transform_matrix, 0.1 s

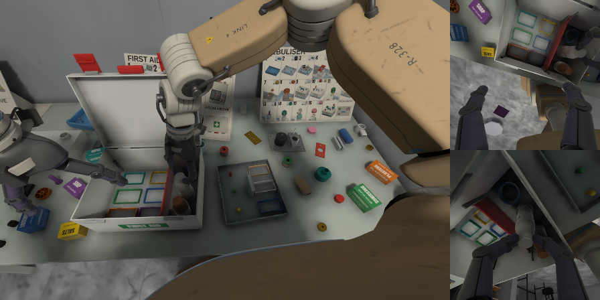R 358 -6 130, -14 22 -97, -87 -49 1, 19, tips 0 -17 145, 0 18 146. L 311 172 261, 0 0 -100, 0 -100 0, 126, tips 0 75 146, 0 -74 147. Base. Camera 88 -27 567, 56 -23 -79, -38 -92 0
right matrix: 0.472 -0.871 -0.137 0.358 -0.842 -0.492 0.223 -0.006 -0.262 0.009 -0.965 0.130; gripper: 0.019; thumb: 0.000 -0.017 0.145; index: 0.000 0.018 0.146
left matrix: 1.000 0.000 -0.002 0.311 0.000 -1.000 0.001 0.172 -0.002 -0.001 -1.000 0.261; gripper: 0.126; thumb: 0.000 0.075 0.146; index: 0.000 -0.074 0.147
base: 0.000 0.000 0.000

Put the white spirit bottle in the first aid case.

right matrix: 0.473 -0.871 -0.137 0.359 -0.841 -0.492 0.223 -0.006 -0.262 0.010 -0.965 0.123; gripper: 0.004; thumb: 0.000 0.006 0.134; index: 0.000 -0.017 0.127
left matrix: 1.000 0.000 -0.001 0.311 0.000 -1.000 0.000 0.172 -0.001 0.000 -1.000 0.261
